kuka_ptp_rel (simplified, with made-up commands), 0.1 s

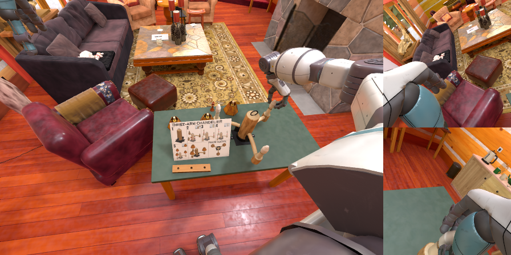R joints 75 65 -84 59 -104 102 -24, 529 -762 854, -2 2 -100, -95 -31 1, 23, tips 21 37 153, 34 77 154, 9 83 155. L joints 83 34 -36 111 50 -114 46, 687 166 1335, 0 0 -100, -100 0 0, 119, tips 22 14 152, 30 -130 154, 6 -130 154. Torso joints 542. Base. Camera 129 -30 1511, 54 -25 -81, -42 -91 0

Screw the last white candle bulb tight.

R: GRIP(25.9)
R: SET_thumb({thumb_x 0.5, thumb_y -1.6, thumb_z 0.0})
R: SET_index({index_x 0.0, index_y 1.4, index_z 0.2})
R: SET_middle({middle_x 0.0, middle_y 1.3, middle_z 0.1})
